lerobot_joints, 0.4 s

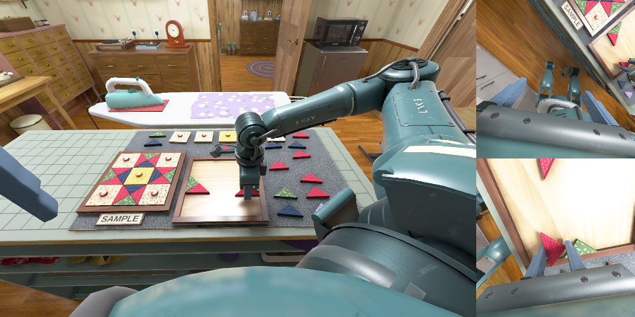R joints 104 65 -118 129 -95 75 8, 341 -252 49, 0 0 -100, 82 -57 0, 36. L joints 146 37 -100 120 -40 90 -101, 269 106 332, 0 0 -100, 0 -100 0, 110. Torso joints 397. Base. Head -35 43. Camera 97 -48 470, 60 -42 -68, -58 -82 0
{"right_j1.pos": 103.7, "right_j2.pos": 64.9, "right_j3.pos": -117.5, "right_j4.pos": 129.4, "right_j5.pos": -95.2, "right_j6.pos": 74.8, "right_j7.pos": 8.3, "right_grip.pos": 33, "left_j1.pos": 145.6, "left_j2.pos": 36.7, "left_j3.pos": -100.2, "left_j4.pos": 120.2, "left_j5.pos": -40.1, "left_j6.pos": 89.9, "left_j7.pos": -100.6, "left_grip.pos": 100, "t1.pos": 396.8, "forward.pos": 0.0, "left.pos": 0.0, "turn_left.pos": 0.0, "pan.pos": -35.2, "tilt.pos": 43.0}

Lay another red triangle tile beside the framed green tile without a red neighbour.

{"right_j1.pos": 101.3, "right_j2.pos": 64.0, "right_j3.pos": -118.4, "right_j4.pos": 128.4, "right_j5.pos": -97.7, "right_j6.pos": 72.8, "right_j7.pos": 8.4, "right_grip.pos": 29, "left_j1.pos": 145.6, "left_j2.pos": 36.7, "left_j3.pos": -100.2, "left_j4.pos": 120.2, "left_j5.pos": -40.1, "left_j6.pos": 89.9, "left_j7.pos": -100.6, "left_grip.pos": 100, "t1.pos": 396.8, "forward.pos": 0.0, "left.pos": 0.0, "turn_left.pos": 0.0, "pan.pos": -35.0, "tilt.pos": 43.0}
